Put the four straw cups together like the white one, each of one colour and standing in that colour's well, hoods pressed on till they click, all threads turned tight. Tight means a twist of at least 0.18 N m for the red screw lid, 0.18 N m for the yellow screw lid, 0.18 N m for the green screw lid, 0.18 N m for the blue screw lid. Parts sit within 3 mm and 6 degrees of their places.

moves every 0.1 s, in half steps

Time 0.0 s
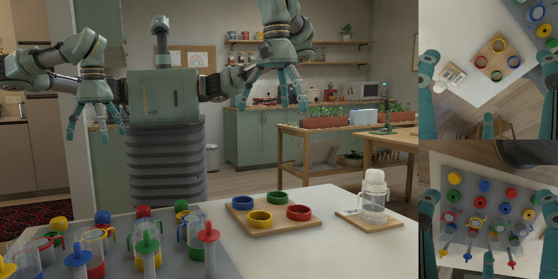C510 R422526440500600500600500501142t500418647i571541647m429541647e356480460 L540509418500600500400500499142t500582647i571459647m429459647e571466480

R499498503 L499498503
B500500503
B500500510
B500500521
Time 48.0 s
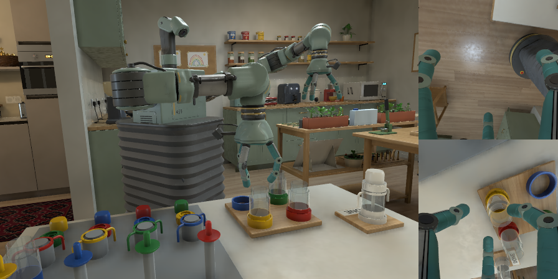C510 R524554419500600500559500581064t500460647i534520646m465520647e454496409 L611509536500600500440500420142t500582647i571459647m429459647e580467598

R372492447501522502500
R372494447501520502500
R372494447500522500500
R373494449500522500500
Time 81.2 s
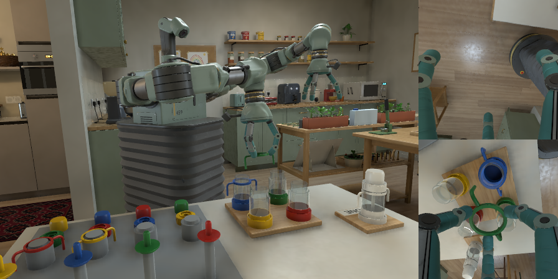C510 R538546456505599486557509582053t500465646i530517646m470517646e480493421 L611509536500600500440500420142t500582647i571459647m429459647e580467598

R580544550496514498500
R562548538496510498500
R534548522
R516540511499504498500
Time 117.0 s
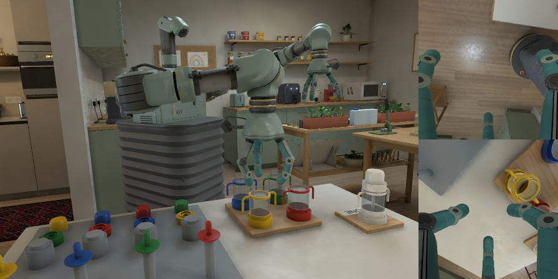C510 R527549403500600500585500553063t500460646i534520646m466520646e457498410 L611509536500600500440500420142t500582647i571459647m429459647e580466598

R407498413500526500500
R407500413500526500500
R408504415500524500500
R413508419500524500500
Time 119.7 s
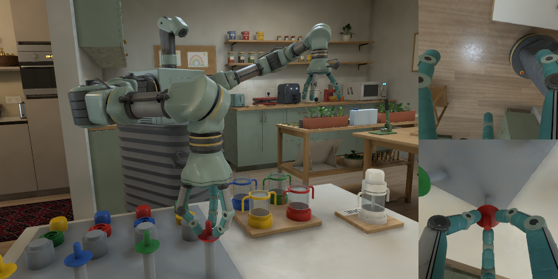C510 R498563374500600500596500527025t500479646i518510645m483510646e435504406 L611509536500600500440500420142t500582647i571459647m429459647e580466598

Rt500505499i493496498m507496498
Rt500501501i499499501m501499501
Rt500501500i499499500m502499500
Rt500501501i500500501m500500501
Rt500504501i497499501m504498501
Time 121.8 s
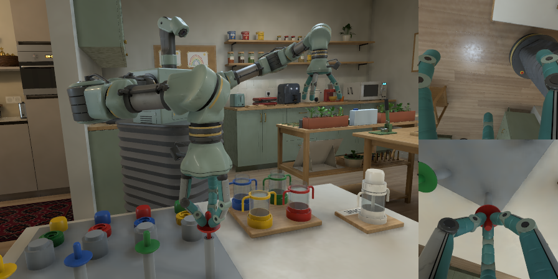C510 R498557374500600500596500527006t500488646i510506646m491505646e434501406 L611509536500600500440500420142t500582647i571459647m429459647e580466598

R499398503
R502406508
R517422520500496500500
R535436535500490500500
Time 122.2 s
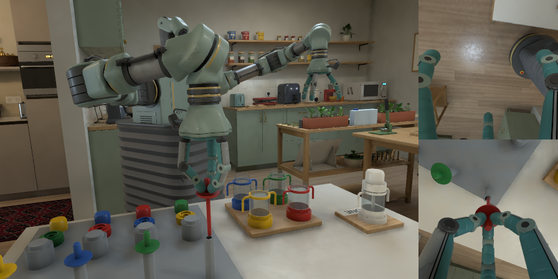C510 R498540375500600500596500528006t500488646i510506646m491505646e435492406 L611509536500600500440500420142t500582647i571459647m429459647e580466598

R558450559500482500500
R578460577500476500500
R589468592500474500500i485490491m516492490
R592474594500474500500
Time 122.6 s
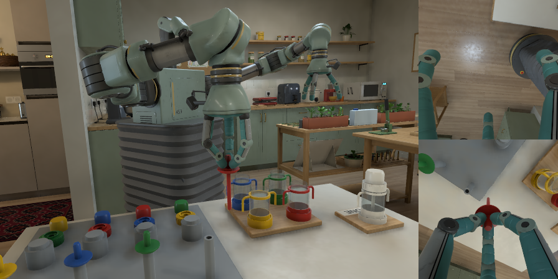C510 R508534384500600500593500538006t500488646i510506646m491505646e444488407 L611509536500600500440500420142t500582647i571459647m429459647e580466598

R592480594500474500500
R592484594502472499500
R593490596502472499500
R593494596502472499500
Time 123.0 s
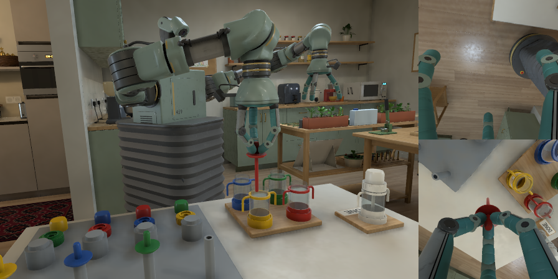C510 R527530403500600500584500554006t500488646i510506646m491505646e458486411 L611509536500600500440500420142t500582647i571459647m429459647e580466598

R594498593500474500500
R592500594500474500500
R591504593500474500500e603508553
R587508590499474498500
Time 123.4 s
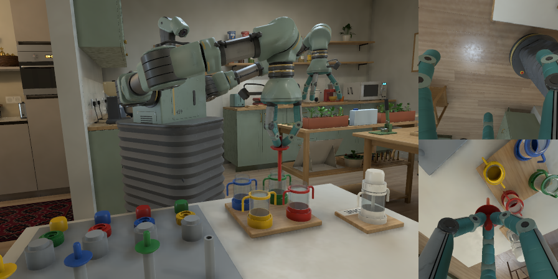C510 R544531419499600500574500567006t500488646i510506646m491505646e475485419 L611509536500600500440500420142t500582647i571459647m429459647e580466598

R577512580501476497500
R564514567501480497500
R547514549
R532512535500494500500
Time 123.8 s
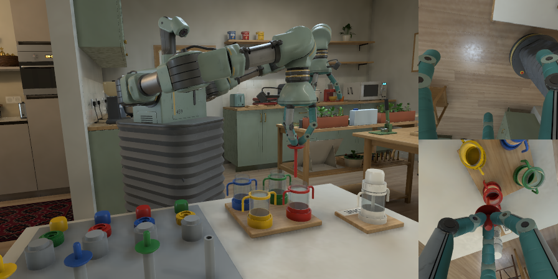C510 R558533432500600500565500576006t500488646i510506646m491505646e488487427 L611509537500600500440500420142t500582647i571459647m429459647e580466598

R516508519
hold
hold
hold
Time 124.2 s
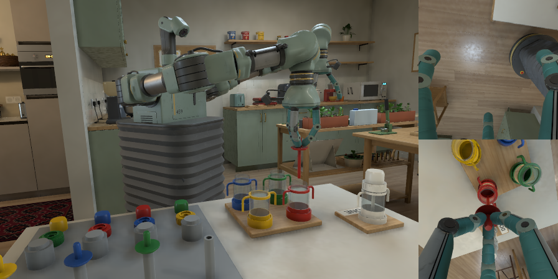C510 R560535434500600500564500577006t500488646i510506646m491505646e490487429 L611509537500600500440500420142t500582647i571459647m429459647e580466598

hold
Ri484490489
R495496499
hold
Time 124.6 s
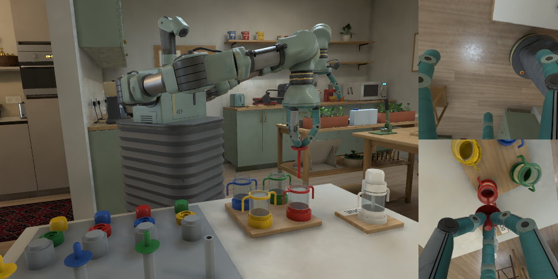C510 R560535434500600500564500577006t500488646i510506646m491505646e490488429 L611509537500600500440500420142t500582647i571459647m429459647e580466598

R494498497
R495498499
hold
hold
R498516501
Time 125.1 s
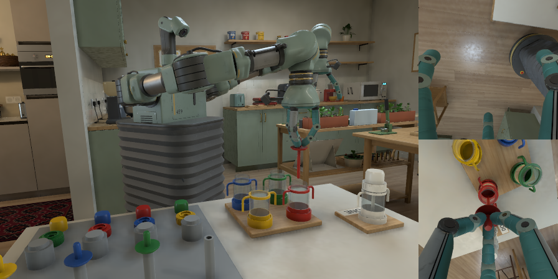C510 R560535434500600500564500577006t500488646i510506646m491505646e490488429 L611509536500600500440500420142t500582647i571459647m429459647e580466598

R498538501
R498566501
R497578499
R497580499
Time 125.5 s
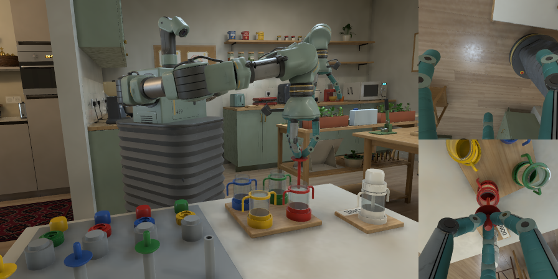C510 R560544434500600500564500577006t500488646i510506646m491505646e490494428 L611509537500600500440500420142t500582647i571459647m429459647e580466598

R496574500
R496560500
R496546500
R496528500
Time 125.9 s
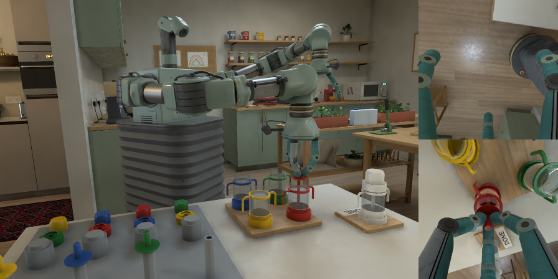C510 R560555434500600501564500577006t500488646i510506646m491505646e489502428 L611509536500600500440500420142t500582647i571459647m429459647e580466598

R496518500
R496510500
R497506499
hold
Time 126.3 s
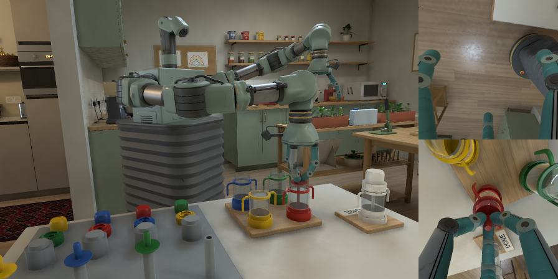C510 R560559434500600500564500577006t500488646i510506646m491505646e489504428 L611509537500600500440500420142t500582647i571459647m429459647e580466598

hold
R497498502
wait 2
Rt500509496i488493493m512494493
Rt500503499i496497498m504498498
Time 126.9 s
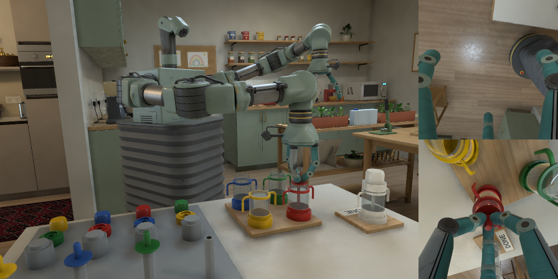C510 R560559434500600500564500577006t500488646i510506646m491505646e489504428 L611509537500600500440500420142t500582647i571459647m429459647e580466598

Rt500499500i501500500m499500500
Rt500498500i502501500m498501500
Rt500497500i503501500m498502500
Rt500496500i503502500m497502500
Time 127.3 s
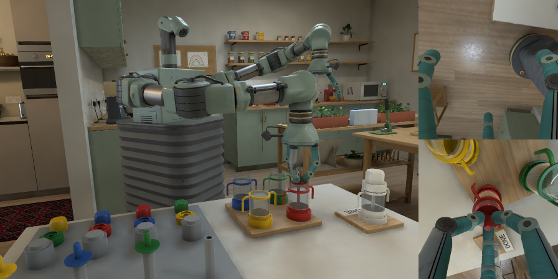C510 R560559434500600500564500577013t500485647i513507646m489507647e489504428 L611509536500600500440500420142t500582647i571459647m429459647e580466598

hold
Rm496502500
hold
hold
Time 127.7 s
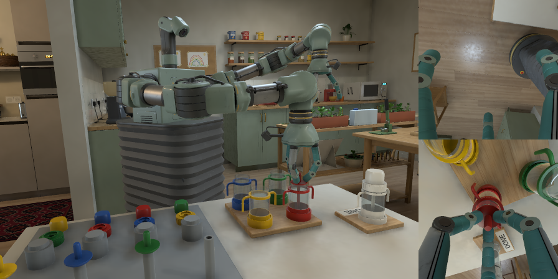C510 R560559434500600500564500577019t500482647i515508647m485509647e489504428 L611509536500600500440500420142t500582647i571459647m429459647e580466598

Ri501500500
R497496499
R497494499
R497480499
R495464499
R485452490
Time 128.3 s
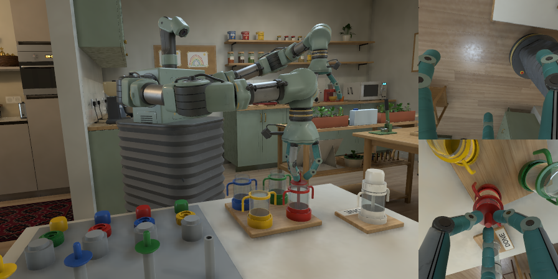C510 R560557434500600500564500577019t500482647i515508647m484509647e489502428 L611509536500600500440500420142t500582647i571459647m429459647e580466598

R470452480500502500500
R446458462500508500500
R425466447500514500500
R407472432500518500500
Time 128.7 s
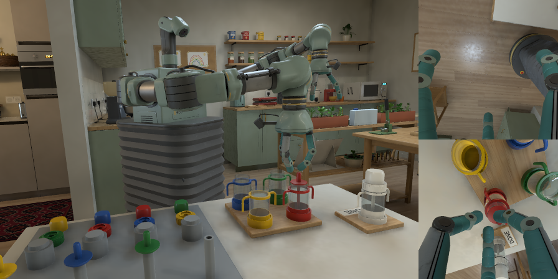C510 R552550428500600500567500574020t500482647i516508647m484509647e482498422 L611509537500600500440500420142t500582647i571459647m429459647e580466598

R399478427500520500500
R396484424500520500500
R396490424500520500500
R397492423500520500500
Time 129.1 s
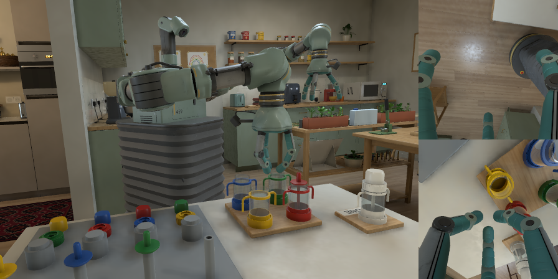C510 R535547415500600500576500565020t500482647i516508647m484509647e464497413 L611509536500600500440500420142t500582647i571459647m429459647e580466598

R397496423501520502500
R397496423501520502500e410508476
R396498424500520500500
R396500424500520500500
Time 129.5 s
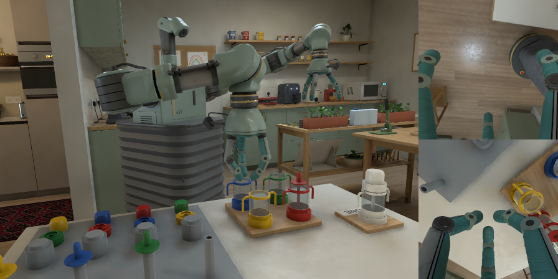C510 R519546403500600500582500557020t500482647i516508647m484509647e447498407 L611509536500600500440500420142t500582647i571459647m429459647e580467598

R396502424500520500500
R398504425500520500500
R398506425498520501500
R398506425498520501500
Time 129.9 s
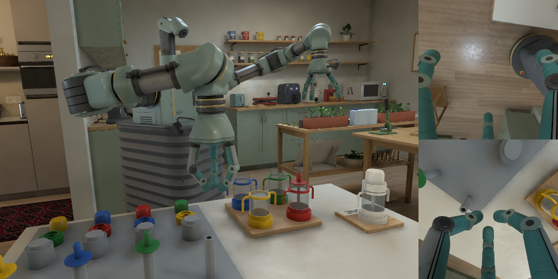C510 R499548388501600500589499545020t500482647i516508647m484509647e431498406 L611509536500600500440500420142t500582647i571459647m429459647e580467598

R397508426500520500500
R399512427500520500500
R403514429500520500500
R415514438499518503500
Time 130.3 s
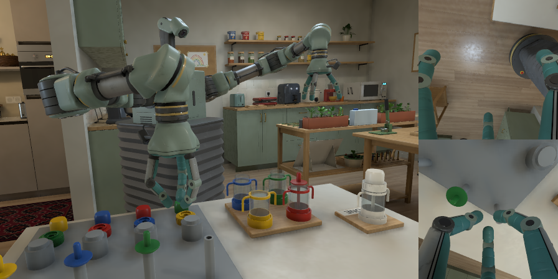C510 R483549376501600500594499535020t500482647i516508647m484509647e418499407 L611509536500600500440500420142t500582647i571459647m429459647e580467598

R429514449498514501500
R448512463
R462510474500504500500
R479504487
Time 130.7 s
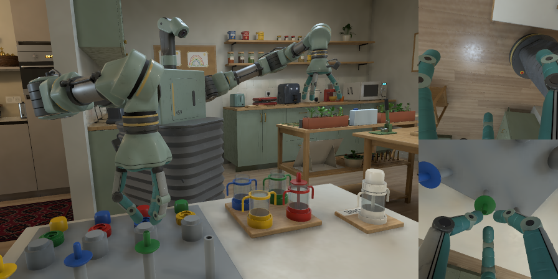C510 R470553366500600500596500527020t500482647i516508647m484509647e413499408 L610509536500600500440500420142t500582647i571459647m429459647e580467598

hold
hold
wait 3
R500496504
R503496505
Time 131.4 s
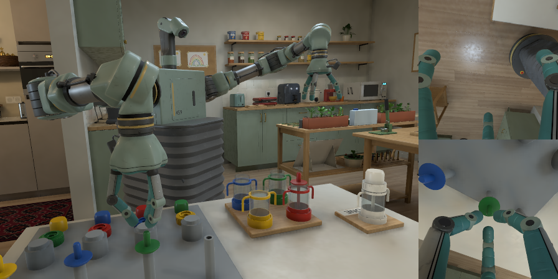C510 R469553365500600500596500527020t500482647i516508647m484509647e412499408 L610509536500600500440500420142t500582647i571459647m429459647e580467598

hold
hold
hold
R499514503
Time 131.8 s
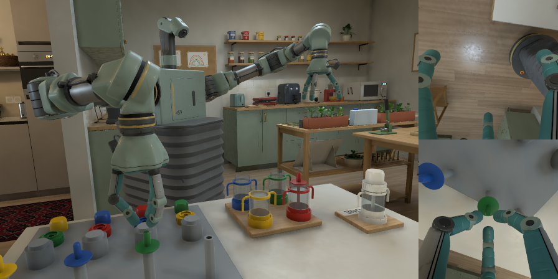C510 R469553366500600500596500527020t500482647i516508647m484509647e413499408 L611509536500600500440500420142t500582647i571459647m429459647e580467598

R499530503
R499542503
R499540503
R499534503
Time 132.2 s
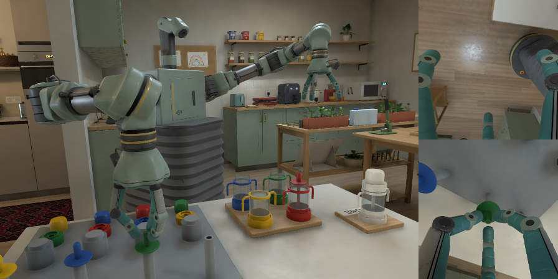C510 R469560366500600501596500527020t500482647i516508647m484509647e413502408 L611509536500600500440500420142t500582647i571459647m429459647e580467598

R498526504
R499514503
hold
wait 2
Rt500505500i495498500m504497500
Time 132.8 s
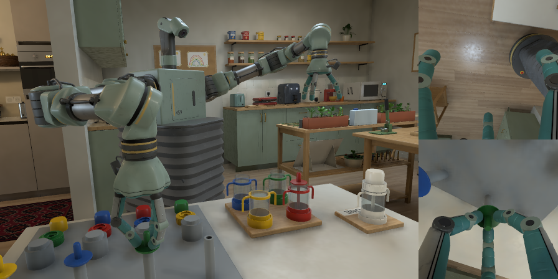C510 R469563366500600500596500527020t500482647i516508647m484509647e413504408 L611509536500600500440500420142t500582647i571459647m429459647e580467598

hold
Rt500505500i495498500m505497500
Rt500505500i495497500m505497500
Ri498498500m505497500
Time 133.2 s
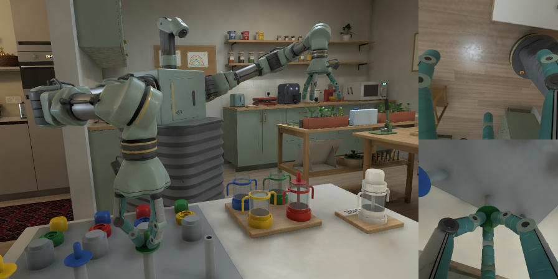C510 R470563366500600500596500527009t500488647i511507647m489506647e413504408 L611509536500600500440500420142t500582647i571459647m429459647e580467598

Rt500505497i494496496m506497496
Rt500509495i488493492m512493492
Rt500513492i483490488m517491488
hold
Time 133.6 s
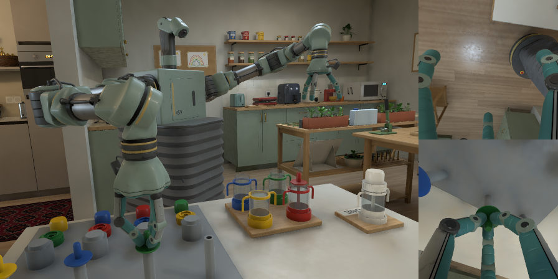C510 R469563366500600500596500527007t500489646i510506646m490505646e413504408 L611509536500600500440500420142t500582647i571459647m429459647e580467598

Ri484491490m516491490
hold
hold
R499476503
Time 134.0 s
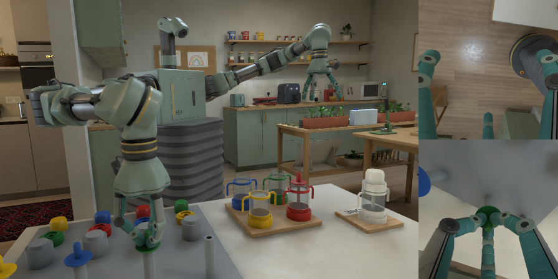C510 R470563366500600500596500527006t500489646i510506646m490505646e413504408 L610509536500600500440500420142t500582647i571459647m429459647e580467598

R499450503
R499418503
R499400503
R499398503
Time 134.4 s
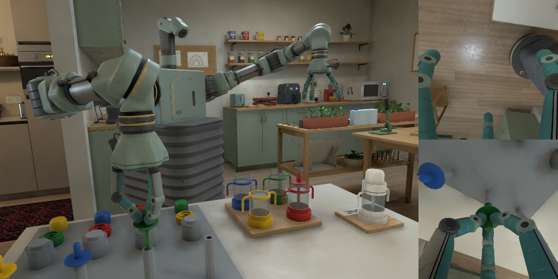C510 R469550366500600500596500527006t500489646i510506646m490505646e413499408 L610509536500600500440500420142t500582647i571459647m429459647e580467598

R504408507
R516428523500496500500
R535444544500490500500
R556456572500482500500
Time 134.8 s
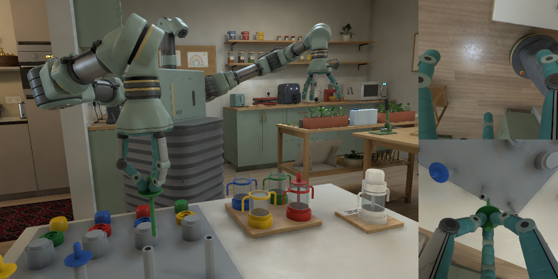C510 R473538370500600500595500530006t500489646i510506646m490505646e414493407 L610509536500600500440500420142t500582647i571459647m429459647e580467598

R573462589500476500500
R583470602500474500500
R588476606500472500500
R586482607500472500500
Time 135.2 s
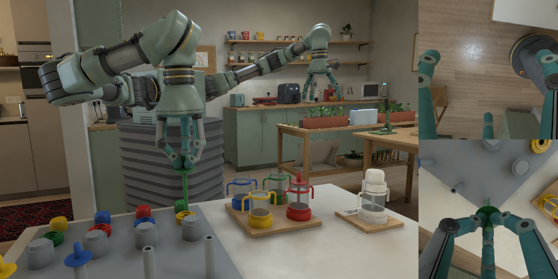C510 R486533385500600500590500543006t500489646i510506646m490505646e421491407 L611509536500600500440500420142t500582647i571459647m429459647e580467598

R586484607500470500500
R586486607500470500500
R586488607502470499500
R588492606502472499500
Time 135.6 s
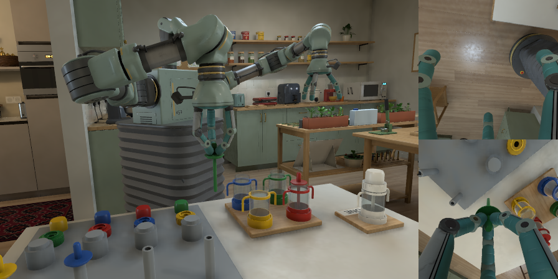C510 R503531406500600500579500561006t500489646i510506646m490505646e433490406 L611509536500600500440500420142t500582647i571459647m429459647e580467598

R588494606502472499500
R588496606500470500500
R586496607500470500500
R586498607500470500500
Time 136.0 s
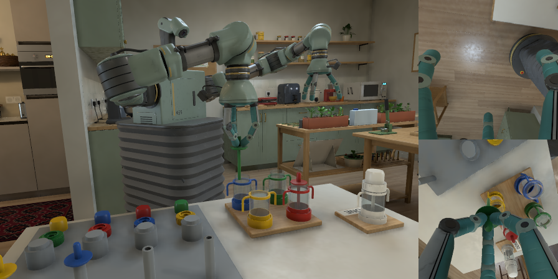C510 R519531425499600500567501574006t500489646i510506646m490505646e451490409 L611509536500600500440500420142t500582647i571459647m429459647e580467598

R586498607502472499500
R585500606502472499500
R585502606502472499500
R584506604500470500500
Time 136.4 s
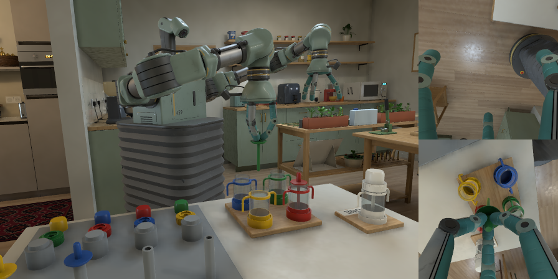C510 R535531443499600500553500585006t500489646i510506646m490505646e470489415 L611509536500600500440500420142t500582647i571459647m429459647e580467598

R583510602499472498500
R574512591499474498500
R562512578501480497500
R545512557502486499500
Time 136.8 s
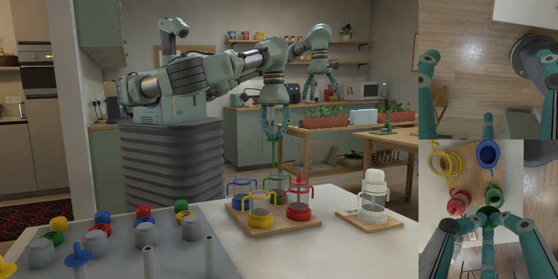C510 R549533459500600500540500592006t500489646i510506646m490505646e487489426 L611509537500600500440500420142t500582647i571459647m429459647e580467598

R530510540
R515506521
hold
hold
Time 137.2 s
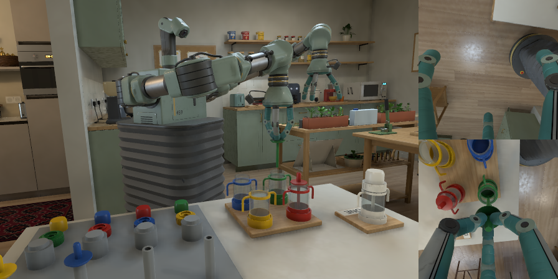C510 R552535463500600500538500592006t500489646i510506646m490505646e491490430 L611509536500600500440500420142t500582647i571459647m429459647e580467598

hold
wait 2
R496498498
R494498497
hold
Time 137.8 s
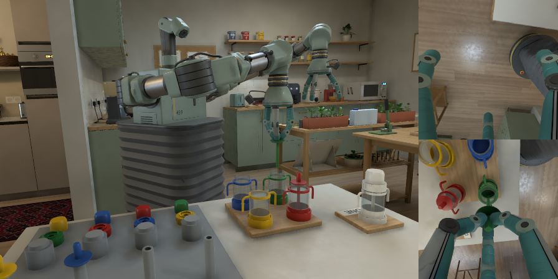C510 R552535463500600500538500592006t500489646i510506646m490505646e491490430 L611509537500600500440500420142t500582647i571459647m429459647e580467598

hold
hold
hold
R497518499
R497538499
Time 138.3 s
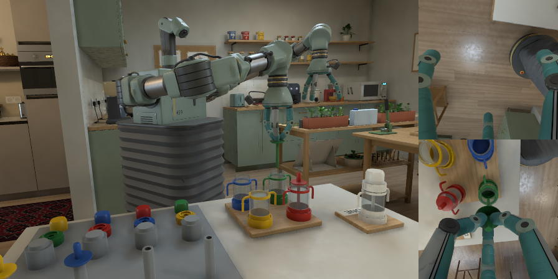C510 R551537463500600500538500592006t500489646i510506646m490505646e491491429 L611509537500600500440500420142t500582647i571459647m429459647e580467598

R497566499
R497578499
R497580499
R496574500
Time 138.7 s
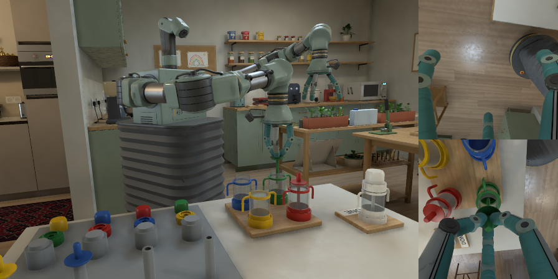C510 R551550463499600500538500592006t500489646i510506646m490505646e491500429 L611509536500600500440500420142t500582647i571459647m429459647e580467598

R496558500
R496546500
R497528499
R497518499
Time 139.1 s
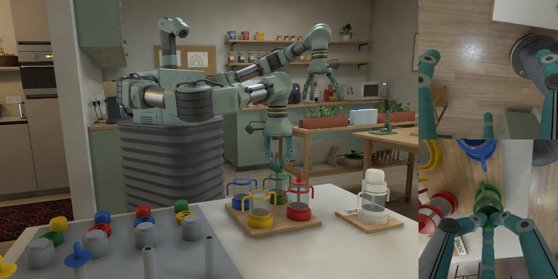C510 R551558463500600500538500592006t500489646i510506646m490505646e490506429 L611509536500600500440500420142t500582647i571459647m429459647e580467598

R497510499
R497506499
hold
hold
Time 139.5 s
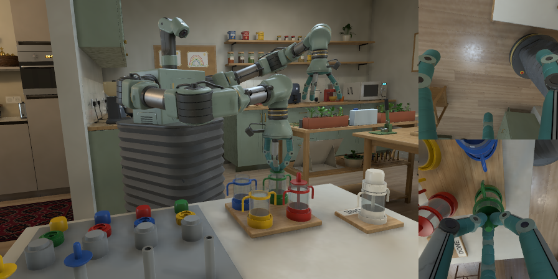C510 R551560463500600500538500592006t500489646i510506646m490505646e490507429 L611509537500600500440500420142t500582647i571459647m429459647e580467598

hold
Rt500506497i492496495m508496495
Rt500501500i499500500m501500500
Rt500499500i501501500m499501500
Rt500497500i502501500m498501500
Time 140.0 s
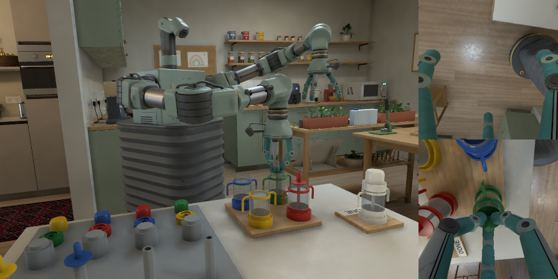C510 R551559463500600500538500592009t500488647i511507647m489506647e490507429 L611509537500600500440500420142t500582647i571459647m429459647e580467598

Rt500496499i503501499m497501499
Rt500495500i504502500m496502500
hold
hold
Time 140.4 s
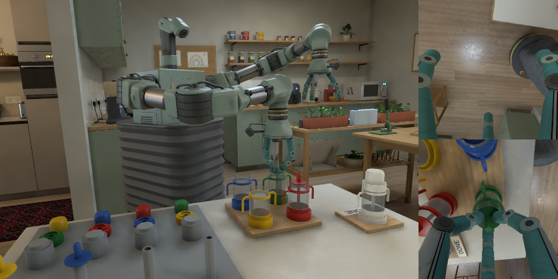C510 R551560463500600500538500592018t500483646i515508646m485508646e490507429 L611509536500600500440500420142t500582647i571459647m429459647e580467598

Rm499501500
hold
R497488499
R496472500
R490458494
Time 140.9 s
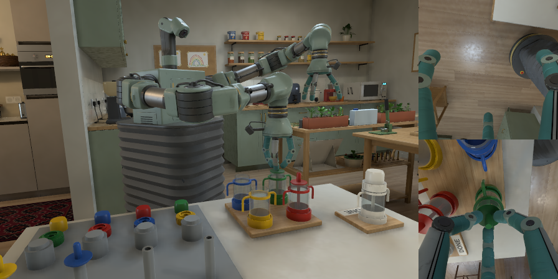C510 R551557463500600500538500592020t500482647i515509647m484509646e490506429 L611509536500600500440500420142t500582647i571459647m429459647e580467598

R479454484500502500500
R461456465500506500500e468484473
R439462443500512500500
R419470425500518500500
